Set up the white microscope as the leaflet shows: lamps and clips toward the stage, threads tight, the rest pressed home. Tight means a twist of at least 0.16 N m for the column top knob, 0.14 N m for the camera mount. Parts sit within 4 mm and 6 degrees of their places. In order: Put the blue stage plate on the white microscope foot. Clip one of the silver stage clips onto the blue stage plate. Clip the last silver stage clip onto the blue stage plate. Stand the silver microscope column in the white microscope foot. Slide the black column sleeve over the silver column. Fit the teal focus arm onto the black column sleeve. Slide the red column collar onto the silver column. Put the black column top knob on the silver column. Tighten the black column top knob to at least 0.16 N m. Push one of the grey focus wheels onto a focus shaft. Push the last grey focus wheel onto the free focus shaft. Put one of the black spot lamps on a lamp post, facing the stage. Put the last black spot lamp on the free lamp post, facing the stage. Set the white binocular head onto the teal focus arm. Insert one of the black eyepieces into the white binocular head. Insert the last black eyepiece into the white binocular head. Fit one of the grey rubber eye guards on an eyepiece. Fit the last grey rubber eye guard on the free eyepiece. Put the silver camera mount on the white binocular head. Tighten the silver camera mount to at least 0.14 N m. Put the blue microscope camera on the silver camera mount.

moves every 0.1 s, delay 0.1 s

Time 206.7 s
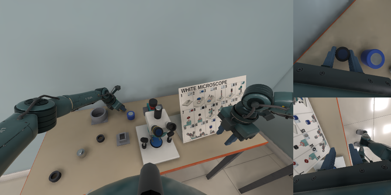C541 R576610314500600500524500403036e628537263 L461645392536587535569500428033e421565308

L502475498501501501500
L505463491502505503500
L511457481504509504500e471457498
L515452474505512506500
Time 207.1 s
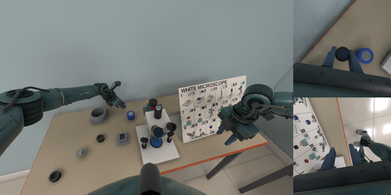C541 R576610314500600500524500403036e628537263 L462636390535587535567503426033e414557308

L517449469506514507500
L518449468506515508500
L519448469506515508500
L519449469506515508500
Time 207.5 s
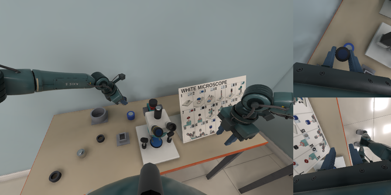C541 R576610314500600500524500403036e628537263 L470613376533587537548518414033e404537306

L519448469506515508500
L519448469506515508500e495464489
L519448469507516508500e498465489
L521452467507516508500e500468489
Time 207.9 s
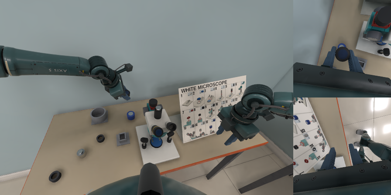C541 R576610314500600500524500403036e628537263 L476593364531587538529530409033e401522302

L524455464507516508500e504470491
L529462460506516509500e510472494
L533470456507517509500e517473497
L536482453507517509500e524475500
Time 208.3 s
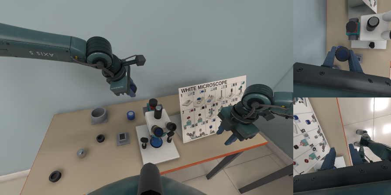C541 R576610314500600500524500403036e628537263 L486575349530586540503541409033e403509298

L538490452506516509500e531477503
L540497452506515509500e539479506
L540502453506515509500e545481506
L542511457506515509500e553486508
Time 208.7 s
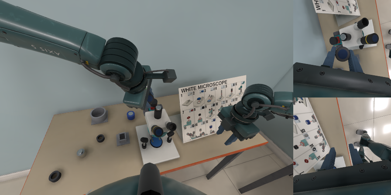C541 R576610314500600500524500403036e628537263 L504570325527586543473550418033e415498299

L542519463506515509500e559494509
L541528470505515508500e561502509
L537531478504513507500e556508507
L525527490503509505500e539511505
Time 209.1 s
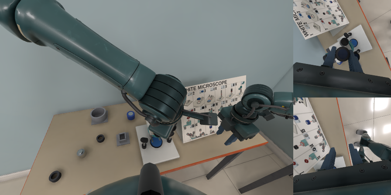C541 R576610314500600500524500403036e628537263 L521580311526586544450551430033e440495302

L513521499502505503500
L504512502501503501500
hold
hold
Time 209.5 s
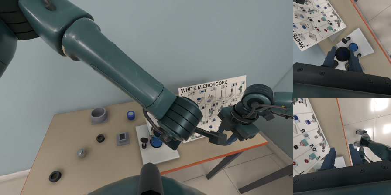C541 R576610314500600500524500403036e628537263 L526587309525586545442550436033e452499304

hold
hold
L500501502
L499503504
L499504505
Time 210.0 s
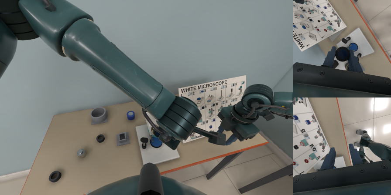C541 R576610314500600500524500403036e628537263 L526587310525586545442550436033e452500304

L499503504
L499504504
L498504504
L498504504
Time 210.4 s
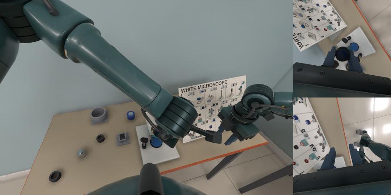C541 R576610314500600500524500403036e628537263 L526589312525586545442550436033e451501305

L499504504
L499504504
L499504504
L499504504
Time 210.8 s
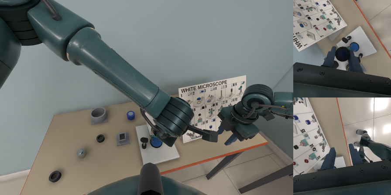C541 R576610314500600500524500403036e628537263 L525591313525586544442550436033e451502306

L499504504
L499504504
L499504504
L499504504
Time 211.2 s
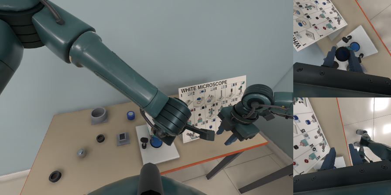C541 R576610314500600500524500403036e628537263 L525593315525586544443550435033e450504307

L499503504
L499502503
hold
hold
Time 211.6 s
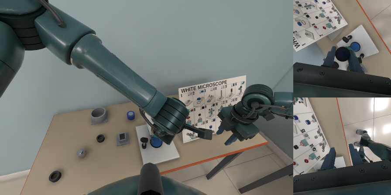C541 R576610314500600500524500403036e628537263 L525594316526586544443550436033e450505307

L499500501
L500500501500500500514
hold
hold
L500500499
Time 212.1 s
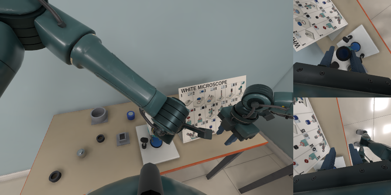C541 R576610314500600500524500403036e628537263 L525594317526586544443550436046e450505307

L499499498
L497491495
L494481491500500500504
L488472488499500499500e482479489
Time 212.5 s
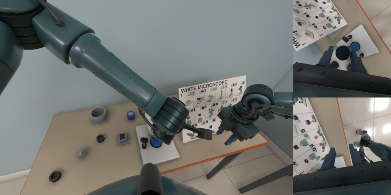C541 R576610314500600500524500403036e628537263 L524593316525586544443550435047e449504307

L480468490497499498508
L467471500494498497500
L456480510491497496504
L451500515489496495500
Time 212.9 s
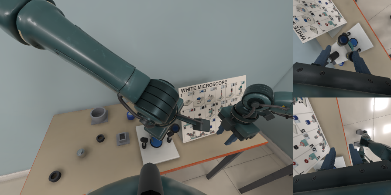C541 R576610314499600500524500403036e628537263 L515580313527587541445549433058e435496303

L451519515489496496500e440522495
L452532515489496496500e448528494
L454536514489496496500e454531492
L455537514489497496500e457532489
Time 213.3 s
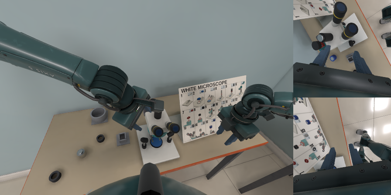C541 R576610314500600500524500403036e628537263 L495585319532591529452541423062e409504300

L455537514489497497500e460533487
L455536514489496497500e463540485
L455537513489496497500e466539483
L454537513489496496500e474533483
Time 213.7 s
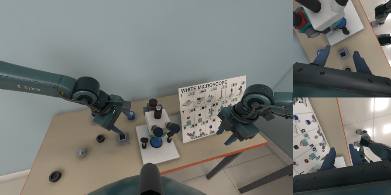C541 R576610314500600500524500403036e628537263 L476601325536592515458530414062e391519294

L455536514490497496500
L456535514490497497500
L456535514490497497500
L455535514490496496500
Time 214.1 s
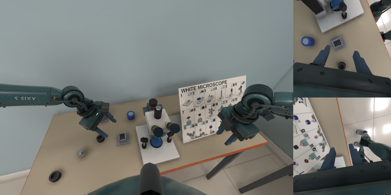C541 R576610314500600500524500403036e628537263 L457616331540591502464518408062e382532288

L455536513489496496500
L458533513490497497500
L464530512492498497500
L478526507494498498500
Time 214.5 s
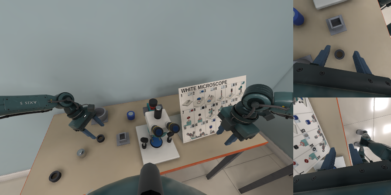C541 R576610314500600500524500403036e628537263 L438631338546588490470505405062e381543287

L492522503
L500513501499500500500
hold
hold
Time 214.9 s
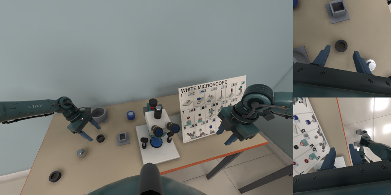C541 R576610314500600500524500403036e628537263 L432640340548587486472500404062e384550289

L500500500
L500501500500500500503
L503506500
L507512500500500500494
L509515499e507505506
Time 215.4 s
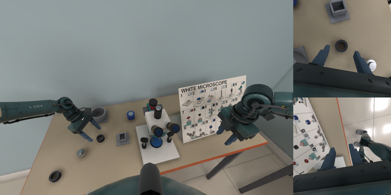C541 R576610314500600500524500403036e628537263 L433641340548587486472500404065e384551290

L509516499501500500494
L508514498
L506511498
L503506499
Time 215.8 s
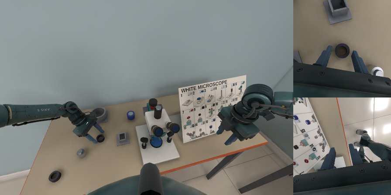C541 R576610314500600500524500403036e628537263 L436647339548587486472500404054e387553292

hold
hold
L500500500500500500460
L500500500500500500460
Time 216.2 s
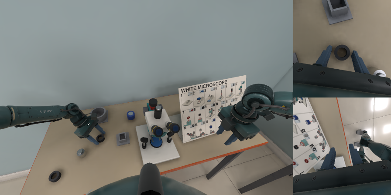C541 R576610314500600500524500403036e628537263 L437649339548587486472501404054e388554292

L500500500500500500460
L500500500500500500460
L500500500500500500490
L500500500500500500490
L500500500500500500490
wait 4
L501489500
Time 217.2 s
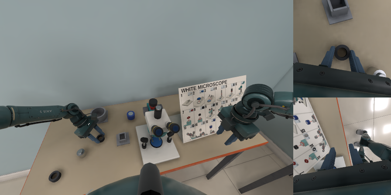C541 R576610314500600500524500403036e628537263 L437649339548587486472501404039e388554292

L503478499
L511469495503501502500
L522465489506502503500
L531461486509503503500e491468494
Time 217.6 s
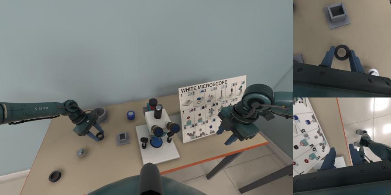C541 R576610314500600500524500403036e628537263 L439641338547587488471502404039e385549291

L536461483510503503500e493471495
L538461482510504504500e495477495
L538461482510504504500
L538459483511503504500
